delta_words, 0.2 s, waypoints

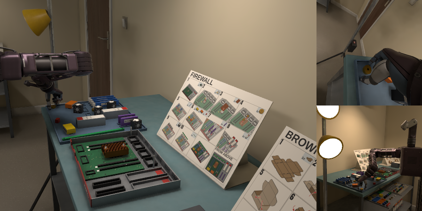R -491 536 1400, -1 100 0, 22 0 97, 24, tips 13 14 105, 12 64 105, 5 37 62, -8 34 55, -18 33 50. Base. Camera 554, 1 34 94, 100 -4 0

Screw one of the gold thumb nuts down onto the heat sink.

R right 0 close 5t500506500i500495500m500500500r500500500l500500500
